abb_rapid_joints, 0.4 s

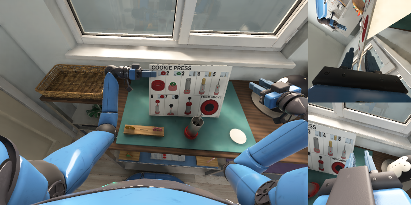R joints 45 19 140 49 -99 -37, 500 -396 302, 92 15 -37, 27 -91 32, 30. L joints 5 31 83 91 -93 -36, 612 41 234, 4 -100 -1, 86 4 -50, 35. Torso joints 566. Base. Camera 103 5 682, 58 4 -81, 7 -100 0
T_ROB_R: MoveAbsJ [44.7,19.4,139.9,49.2,-98.6,-37.0], vmax, fine, tool0;
T_ROB_R: g_MoveTo 29.9;
T_ROB_L: MoveAbsJ [5.3,31.4,82.6,91.0,-92.9,-35.9], vmax, fine, tool0;
T_ROB_L: g_MoveTo 34.7;
Set_torso [566.4];
Set_base [0.0,0.0,0.0];

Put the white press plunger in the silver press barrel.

T_ROB_L: g_MoveTo 0.0;
Set_base [-0.1,0.0,0.0];
